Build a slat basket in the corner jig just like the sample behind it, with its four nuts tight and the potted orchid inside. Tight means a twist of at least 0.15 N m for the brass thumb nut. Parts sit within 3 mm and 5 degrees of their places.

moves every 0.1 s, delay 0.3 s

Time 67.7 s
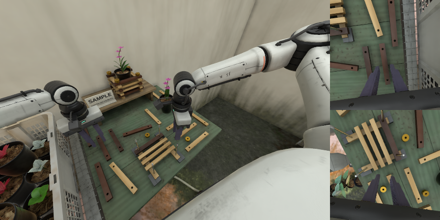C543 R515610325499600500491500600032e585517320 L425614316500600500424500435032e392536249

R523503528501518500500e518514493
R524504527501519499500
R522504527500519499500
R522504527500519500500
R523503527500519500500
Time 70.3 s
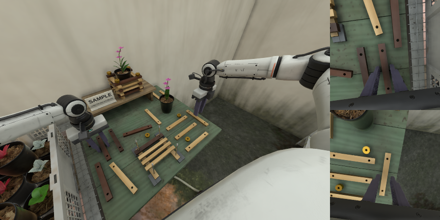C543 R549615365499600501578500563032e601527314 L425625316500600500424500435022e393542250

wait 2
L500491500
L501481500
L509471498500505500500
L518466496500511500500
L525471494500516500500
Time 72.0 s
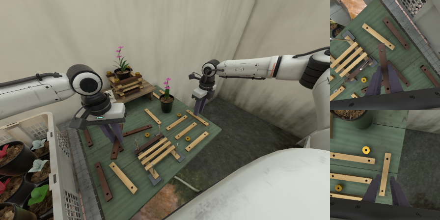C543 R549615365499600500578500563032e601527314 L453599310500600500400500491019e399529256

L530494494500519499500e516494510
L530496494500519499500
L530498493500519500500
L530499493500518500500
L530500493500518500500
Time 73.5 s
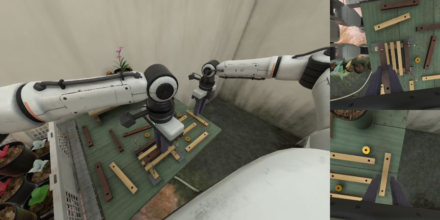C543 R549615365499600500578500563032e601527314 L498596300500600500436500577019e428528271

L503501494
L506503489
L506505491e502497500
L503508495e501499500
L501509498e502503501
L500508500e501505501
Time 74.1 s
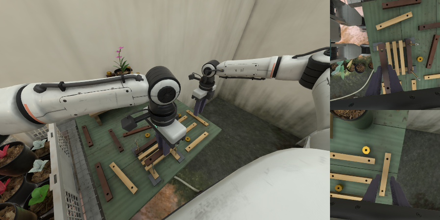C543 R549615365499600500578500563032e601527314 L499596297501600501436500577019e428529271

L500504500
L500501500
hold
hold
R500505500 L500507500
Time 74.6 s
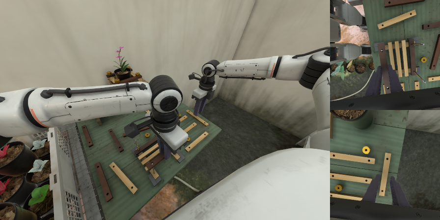C543 R549615365499600500578500563032e601527314 L500600296501600500436500577019e429529271

R500511500500500499500 L500516500
R499518500 L500528500
R499521500 L500538500
R500518501499501500500 L500538500
R500512501499501500468 L500531500
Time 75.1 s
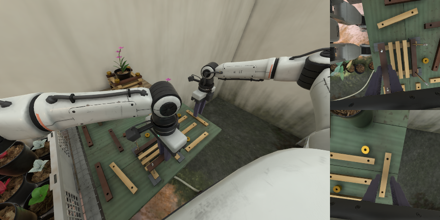C543 R549618365500600500577500563032e600528314 L500604296501600501436500577019e429531271

L500520500
R501501499 L500512500500500500515
L500506500500500500504
R500500500 L500503500
hold
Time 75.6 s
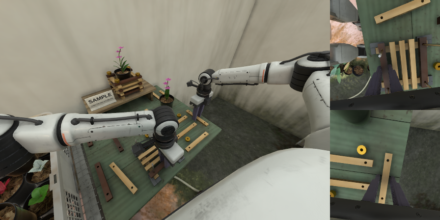C543 R549625365500600499578500563032e598530316 L500621296501600500436500577019e430541272

hold
hold
hold
hold
hold
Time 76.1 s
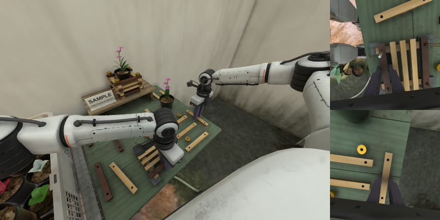C543 R549625365500600499578500563019e598530316 L500622296501600500436500577023e430542272

L500492500
R500499500 L499483500500501500509e498487500
R500493500 L493472503500505500500
R499485499 L487465505500510500500
R493475492 L481465508500514500500
R485469483 L478469509500517500500
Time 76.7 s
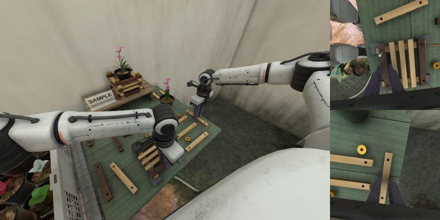C543 R549625365500600499578500563019e598530316 L500617296501600500438500578023e429539272

R476473474 L476472509500518501500
R470481467500499500500 L476473509500518501500
R467485464 L477475509500518500500
R466484464 L478478506500518500500
R466485464 L478484503500517501500
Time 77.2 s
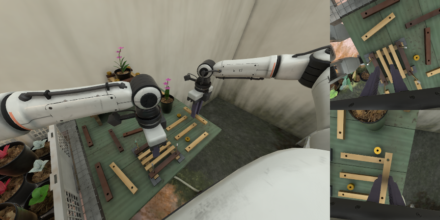C543 R541612357500600500578500563019e600527314 L488599301501600501463500593032e421531269

R467485464 L479490500500517501500
R467485464 L480497497500518501500
R467485464e477485508 L481502494500518500500e484500491
R468486466e474485508 L481508491499518500500
R470486468e475486507 L482514488500518500500
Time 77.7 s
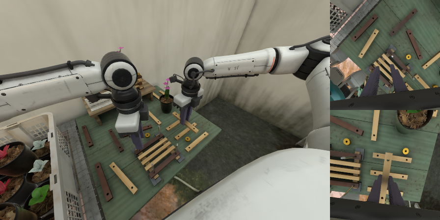C543 R522603337500600501577499563019e594522317 L476590303501600501496499600032e412527264

R477490476 L484521484500517500500
R486494485 L484525482500517501500
R493497492 L485528481500518501500
L486530480500518500500
L486530480500517500500
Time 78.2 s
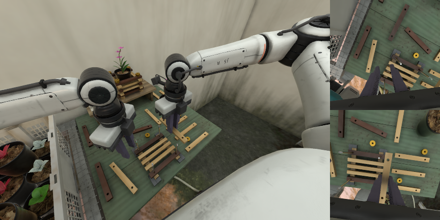C543 R507597321501600501577499563019e582515321 L467598296501600500530500595032e402530259

L486527481500516500500
L490520485499512500500
L494513491499507500500
L497506496500503500500
hold
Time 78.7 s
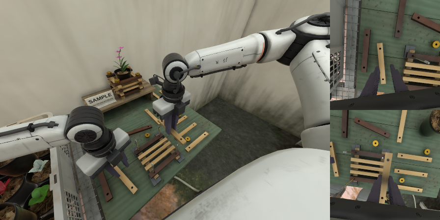C543 R506596320500600500577500563019e580514321 L459613286500600501559499581032e393539251

hold
L500500500
R499500499
R494501496
R490502493
R491504495
R495507497
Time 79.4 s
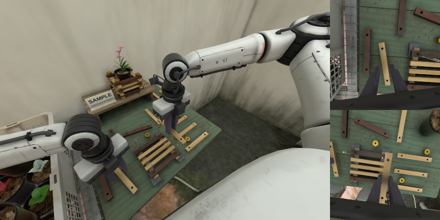C543 R506596320500600500577500563019e580514321 L458615284500600500562500579032e391541249

R499509499
R500508500
R500504500
hold
hold
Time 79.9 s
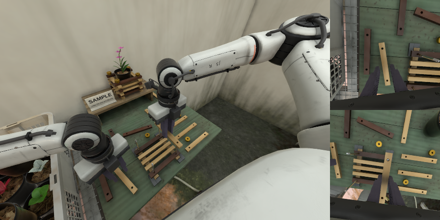C543 R503599317500600500577500563019e576515323 L458615284500600500562500579032e391541249

R500506500 L500505501
R500514500 L499511501500501501500
R500525500 L499518501
R500533500e494510504 L499521502
R500532500e494511504 L499518501e502506501
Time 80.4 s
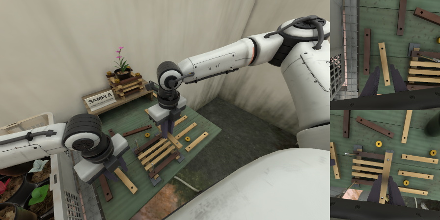C543 R503601317500600500577500563019e575516323 L458616284500600500562499579032e391541249

R500525500 L500512501500500500468
R500517500 L500506500
R500511500500500501514
R500506500500500500509
hold
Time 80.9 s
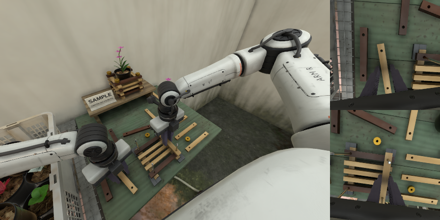C543 R503616317500600500577500563019e572521325 L457625285499600500563500578032e392545250

hold
R500500500
hold
hold
hold
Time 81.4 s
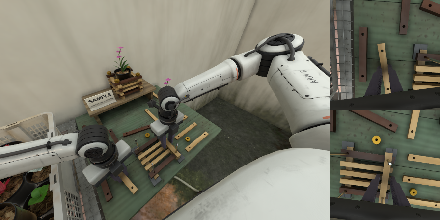C543 R503619317500600500578500563028e572523326 L457625285499600500563500578019e392545250

hold
R500492500 L500493500
R500484501500499500504 L501484500
R502481506500493500500 L504471502
R505484511500487500500 L508462505499502500500
R506490514500484500500 L516458510499504500500
R506498515500482500500 L522459514500505500500
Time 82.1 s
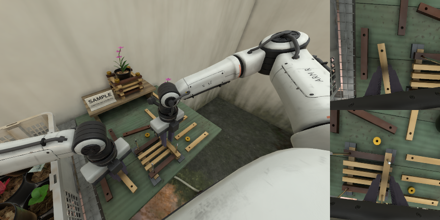C543 R503615318500600500576500565028e573522325 L458620285500600500562500578019e392543250

R507502515500481500500 L527463518500506500500
R507502515500482500500e506500498 L531469521500507500500e529482522
R506502516500482500500 L535481523500508500500e533487522
R506502515501482500500 L535491523501509499500e533495520
R506502515501482500500 L527498518501507499500e525500514
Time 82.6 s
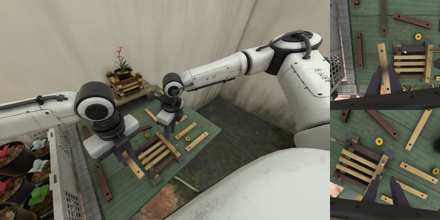C543 R506612326500600500551500586032e578522324 L469599292500600500569501572019e400533257

R506502515500481500500 L517501511501504499500e516500508
R506502515500481500500 L508502505e508501504
R506501515500482500500
R506501516500482500500 L500500500500500500500
R506502516501482500500
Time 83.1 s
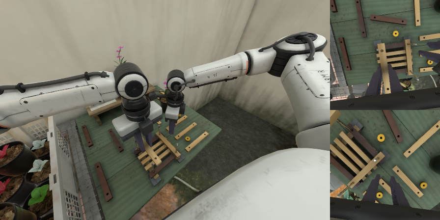C543 R510613334500600500518500598032e580522323 L483595301500600500577500564019e416529266

R506502515501482500500
R507502515500481500500
R507502515500481500500
R506502515500482500500
R506501515501482500500
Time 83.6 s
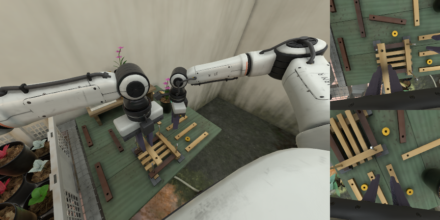C543 R513614342499600500484500599032e582524323 L483596301500600500577500563019e416530267

R506501515501482500500
R506502515500482500500
R506502514500483499500
R504501510500487499500
R502501506500492500500
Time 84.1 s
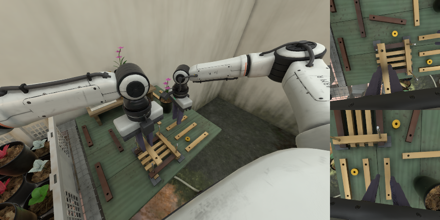C543 R517615351499600500451499587032e584526323 L483596301500600500577500563019e416530267

R501501503
hold
hold
hold
L496501498
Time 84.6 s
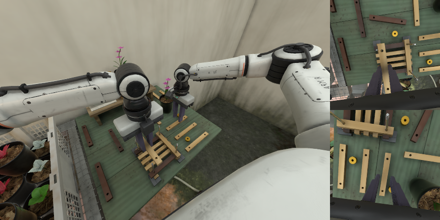C543 R518615355500600500437500577032e583528323 L483596301500600500577500563019e416530267

L492502495
L491504494
L492505495500500501500
L495507498
L499507500
L500507500
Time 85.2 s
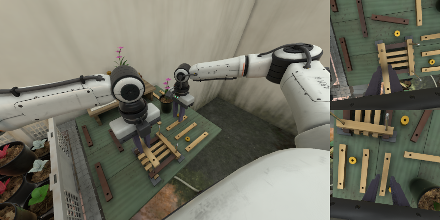C543 R518615355500600500437500578032e584528323 L480597300500600500577500564019e413531265

L500505500
L500503500
hold
hold
hold
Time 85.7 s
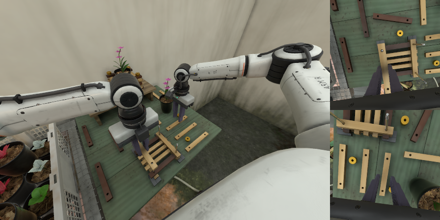C543 R518615355500600500437500578032e584528323 L479600299499600500577501563019e412532265

R500505500500499500500 L500506500
R500510500 L500513500
R500517500e496504502 L500525500
R500520501e496505502 L500533500
R500517500e496505502 L500532500
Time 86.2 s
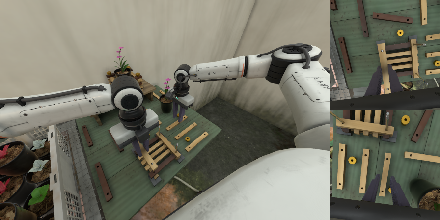C543 R518617355500600500436500577032e583528323 L479602299499600500577501564019e412533265

R500512499501500500468 L500525500
R500506500 L500517500
R500502501500500500500 L500511500501500500515
L501506500501500500509
hold
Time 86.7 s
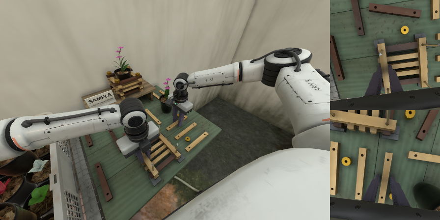C543 R518625355500600501436499577032e582530324 L479617299499600500577501564019e413541265

hold
L500500500
hold
hold
hold
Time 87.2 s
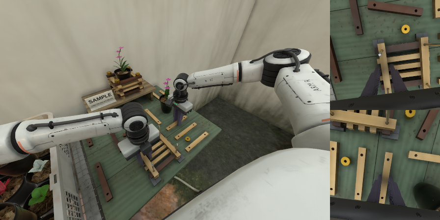C543 R518625355500600500436500577019e581531324 L479619299499600501577500564028e413543265

hold
R500492500 L500493500
R500482500 L499484499
R500468500 L494473494
R499458499e503492498 L488465488e485478492
R495452496e502481496 L481462481499500500500
R491454491e497477497 L477464477
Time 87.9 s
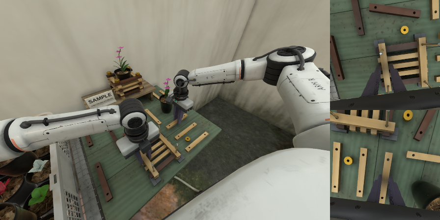C543 R518620355500600500436500577019e582529323 L479615298499600501577500563028e412541265

R479465482e489481500 L474465474
R468479474e479486504 L474466474
R462490470 L474466474
R460496468 L474465474499500500500
R460499467 L475465473
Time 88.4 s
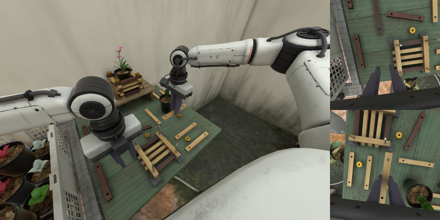C543 R511598349500600501436499577019e582520322 L467594287500600501577500563028e400530257

R460500467 L475466474
R461500468e464493502 L475467475
R464500470 L477469477498500500500
R473499478 L483477482
R483500486 L490486489
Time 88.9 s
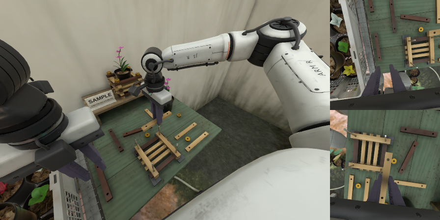C543 R490596332500600501436500577019e565516325 L453576273500600501577499563028e388521242

R492500494 L495493495
R497500498499501500500
hold
R500500500500500500500
R502500500
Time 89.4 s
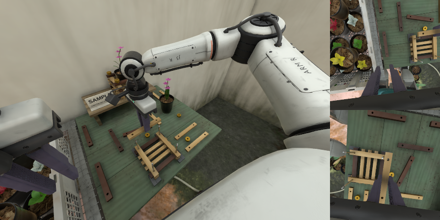C543 R479596323500600500437500577019e553514325 L447566266500600500577500563028e382518233

R506500495
R509502491
R507505493
R504508496
R501509499500500500500
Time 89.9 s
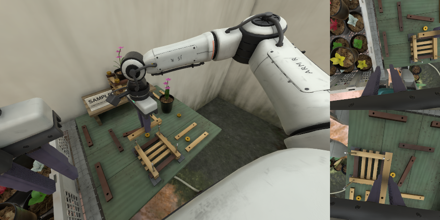C543 R480596321500600500437500578019e554514325 L447567266500600499577500563028e382518233

R500507500
R500504500
hold
hold
hold
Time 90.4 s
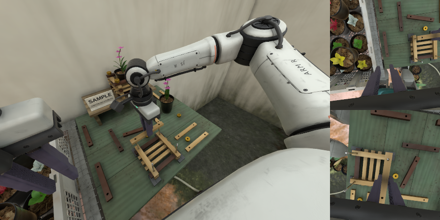C543 R482600320500600500437500578019e555515325 L447567266500600499577500563028e382518233

R500505500
R500512500
R500521500
R500528500
R500527500500500501500e496510502
R500522500
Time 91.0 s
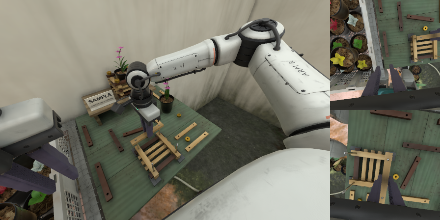C543 R482602320500600500437500578019e555517326 L447567266500600499577500563028e382518233

R500514500
R500509500500500500515
R500505500500500500509
hold
hold
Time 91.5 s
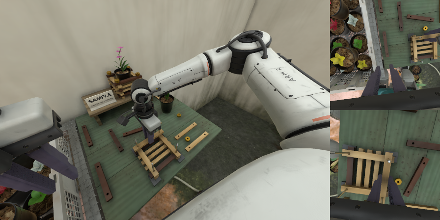C543 R482615320499600500437500578019e553522327 L447566266500600499577500563028e382518233

R500500500
hold
hold
hold
hold
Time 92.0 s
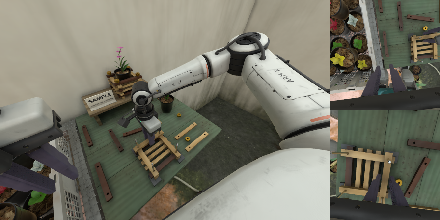C543 R482616320500600500437500578028e552523327 L447566266500600499577500563028e382518233

R500492500
R502483498500500500504
R515481491
R531486483
R543495483
R549503490
R548507507e547502491
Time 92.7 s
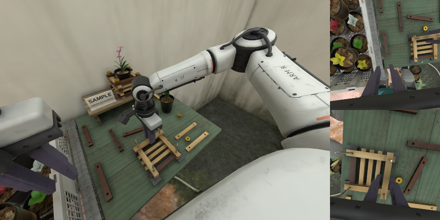C543 R485610318499600500437500578028e556520327 L447566266500600499577500563028e383518233

R544507525
R540507535
R539508539
R537508540
R534507538
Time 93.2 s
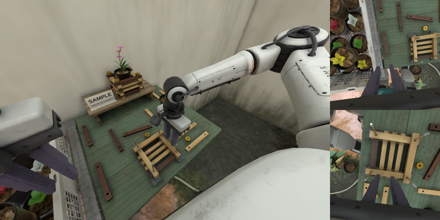C543 R509611318499600500437499578032e581520322 L447566266500600499577500563028e382518233

R526505528
R517503518501500499500e506499496
R508501509e500496499
Re500500500
hold
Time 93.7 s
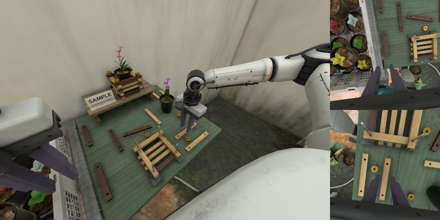C543 R527615338499600499437500577032e597526316 L447566266500600499577500563028e382518233

hold
R500506500
R500511500
R500517500500500499500
R499521500
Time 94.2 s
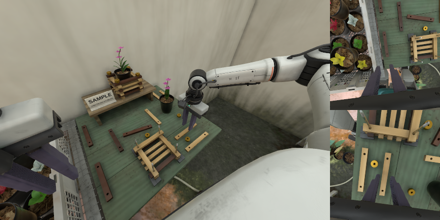C543 R530615340500600500437500577032e597526316 L447567266500600499577500563028e382518233

R499518500
R500512500500500500468
hold
R500502500
hold
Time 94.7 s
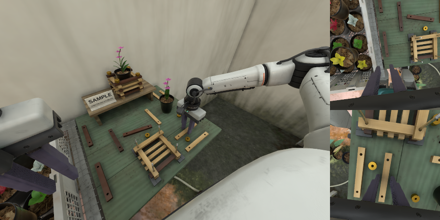C543 R529624340501600500437501577032e595529317 L447567266500600499577500563028e382518233

hold
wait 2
R501492500
R500482499
R494469493e504486496
R488460485
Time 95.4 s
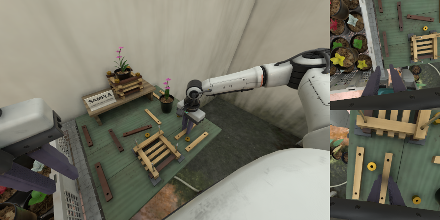C543 R529625340501600500437501577019e595529318 L447567266500600499577500563028e382518233

R482459476
R477463470
R474468466499500500500
R472472463e480482506
R470479461e474480507
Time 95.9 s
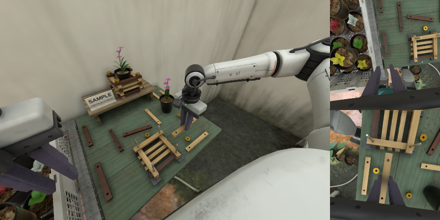C543 R523606332501600501437500577019e595523316 L447567266500600499577500563028e382518233

R469486460500500501500e469481507
R468495459e464485508
R469500461e462490508
R477503469e469493505
R485503481e480497503
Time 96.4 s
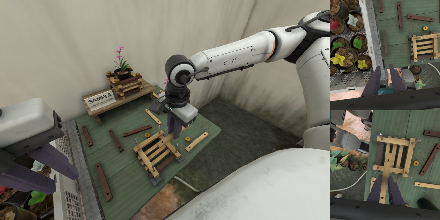C543 R507595311500600501437499577019e582513320 L447567266500600499577501563028e382518233

R493501491e491498501
hold
hold
hold
R504501495
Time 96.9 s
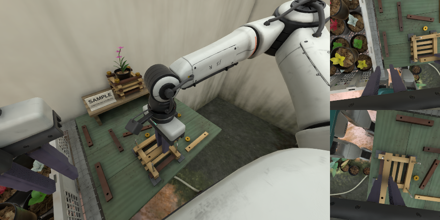C543 R498595300500600501437500577019e567509322 L447567266500600499577500563028e382518233

R507502490500500499500
R506504492
R503507496
R501509498
R500508499
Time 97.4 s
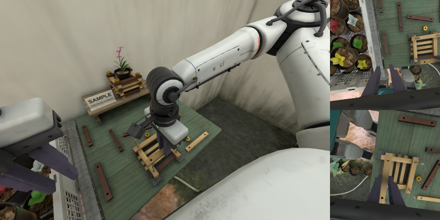C543 R500596297500600501437500577019e568508322 L447567266500600499577500563028e382518233

R500505500
hold
hold
hold
R500504500
